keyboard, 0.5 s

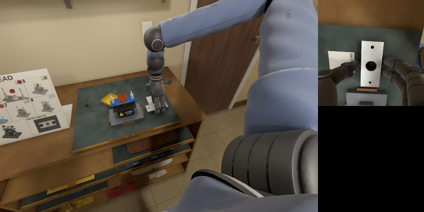R -15 544 557, 0 100 0, 33 0 -94, 60, tips 0 -42 177, 15 41 178, -15 40 178. Base. Camera 588, 0 70 71, 100 0 0

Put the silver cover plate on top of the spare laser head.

> x11 thumb 0 6 0 index 0 -5 0 middle 0 -5 0
